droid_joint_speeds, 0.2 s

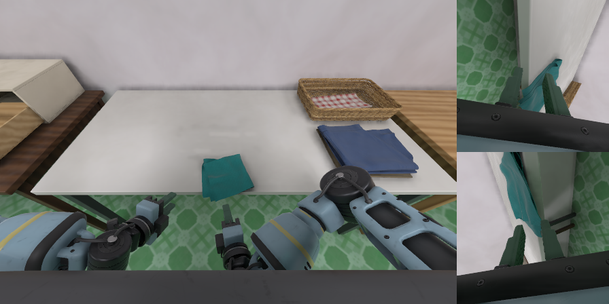R joints 90 8 -126 122 -15 -109 25, 372 5 34, 91 18 -37, -37 -7 -93, 24. L joints 95 58 -121 140 -18 -69 8, 404 183 47, 78 -25 -57, 54 -18 82, 30. Torso joints 404. Base. Head 0 50. Camera 192 0 544, 64 0 -77, 0 -100 0

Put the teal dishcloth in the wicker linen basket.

[-0.52, -0.15, 0.29, -0.67, -0.47, 0.25, -0.31, 0.78, -0.26, 0.02, -0.08, -0.23, -0.77, 0.21, 0.24, 0.73, 0.000, 0.000, 0.000, 0.00, 0.00, 0.00]
